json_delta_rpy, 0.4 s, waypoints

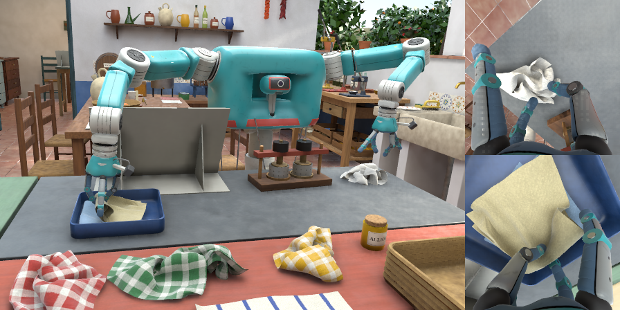R 468 -639 49, -2 -8 -100, -8 -99 9, 0, tips 0 -1 123, 75 0 122, 0 11 123, -75 0 122. L 377 299 117, -3 0 -100, 99 11 -3, 26, tips 0 20 123, 92 0 112, 0 -20 123, -96 0 109. Base. Camera 1489 -644 452, -91 32 -26, 32 95 4

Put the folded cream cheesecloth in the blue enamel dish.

{"right": {"position": {"x": -1.1, "y": -18.3, "z": -15.0}, "rotation": {"roll": -4.9, "pitch": 0.5, "yaw": -0.1}, "thumb": {"thumb_x": 0.0, "thumb_y": 29.5, "thumb_z": -26.3}, "index": {"index_x": 0.2, "index_y": 0.0, "index_z": -0.5}, "middle": {"middle_x": 0.0, "middle_y": -38.6, "middle_z": -36.3}, "ring": {"ring_x": -0.8, "ring_y": 0.0, "ring_z": 0.1}}, "left": {"position": {"x": 0.2, "y": -0.1, "z": -0.1}, "thumb": {"thumb_x": 0.0, "thumb_y": -0.1, "thumb_z": 0.0}, "index": {"index_x": 3.9, "index_y": 0.0, "index_z": -3.9}, "middle": {"middle_x": 0.0, "middle_y": -0.5, "middle_z": 0.1}, "ring": {"ring_x": -0.3, "ring_y": 0.0, "ring_z": -0.3}}}
